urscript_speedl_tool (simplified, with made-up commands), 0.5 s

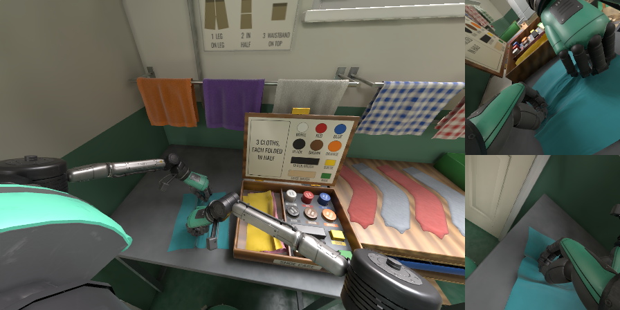R -130 578 272, -1 100 2, -98 -1 19, 0, tips 17 52 119, 21 62 126, 5 56 123, -13 56 122, -28 57 109. L -148 578 426, 2 100 -1, -99 2 12, 0, tips 17 -49 120, 21 -62 126, 4 -56 124, -12 -53 121, -28 -55 109. Base. Head 26 35. Camera 593, -1 62 79, 100 2 0

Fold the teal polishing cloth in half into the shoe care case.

right: speedl(in_tool([0.000, 0.007, -0.031, 0.00, 0.00, 0.00]), a=5)
right: rq_move(255)
right: set_thumb([0.000, 0.000, 0.000])
right: set_index([0.000, 0.000, 0.000])
right: set_middle([0.000, 0.000, 0.000])
right: set_ring([0.000, -0.003, 0.000])
right: set_little([0.000, 0.000, 0.000])
left: speedl(in_tool([0.001, -0.008, -0.031, 0.00, 0.00, 0.00]), a=5)
left: rq_move(255)
left: set_thumb([0.000, 0.000, 0.000])
left: set_index([0.000, 0.000, 0.000])
left: set_middle([0.000, 0.000, 0.000])
left: set_ring([0.000, 0.000, 0.000])
left: set_little([0.000, 0.000, 0.000])
set_base([0.000, 0.000, 0.000])
set_head([0.00, 0.00])
